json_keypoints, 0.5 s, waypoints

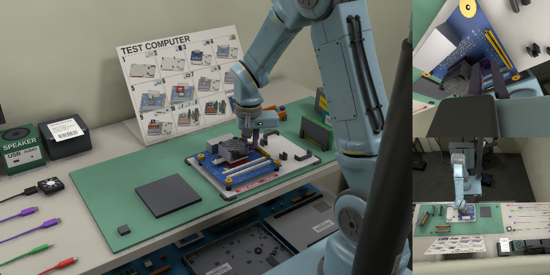R 465 -22 67, 0 0 -100, -45 -89 0, 16. Base. Camera -257 564 625, 73 -46 -50, -55 -84 -2
{"arm": {"points": [464.6, -22.6, 186.6, 472.8, -6.3, 66.7, 456.7, -38.1, 66.6]}, "base": [0.0, 0.0, 0.000]}

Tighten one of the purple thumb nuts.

{"arm": {"points": [469.7, -29.7, 186.6, 484.6, -29.3, 66.6, 455.5, -29.5, 66.5]}}
